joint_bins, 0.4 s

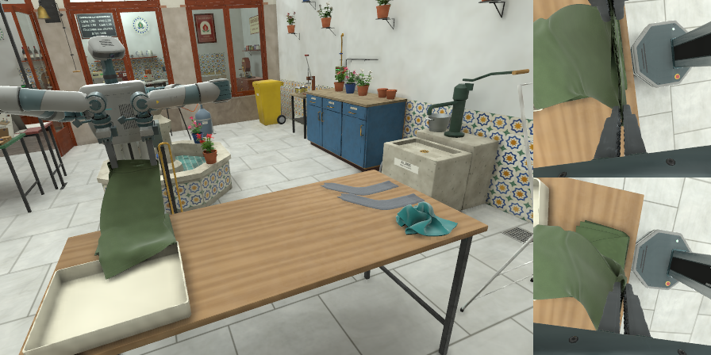R joints 107 21 -100 113 -71 80 -1, 480 -32 325, -10 0 -99, -99 1 10, 6. L joints 97 34 -92 118 102 -89 -7, 489 120 309, -10 -1 -99, -99 1 10, 6. Torso joints 787. Base. Camera 1851 146 728, -87 31 -39, 36 93 -7

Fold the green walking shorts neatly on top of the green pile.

122 128 127 136 129 124 134 14 123 129 125 135 131 130 134 13 128 128 128 128
